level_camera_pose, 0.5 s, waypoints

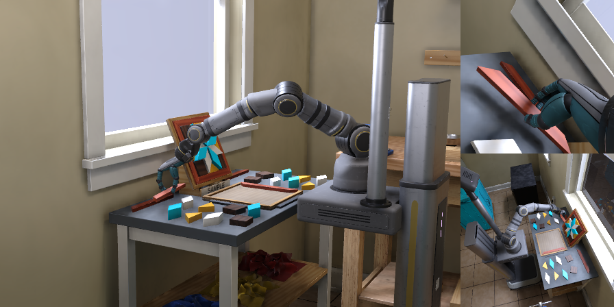R -201 472 2012, 0 100 0, -94 0 33, 20, tips 12 21 105, 18 54 106, 3 54 106. Base. Camera 527, 0 17 99, 100 -1 0
R450618753500600500406500533020t500500500i500500500m500500500 B500500500

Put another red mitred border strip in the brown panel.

R464616734500600500400500497005t500506499i500496499m500498499
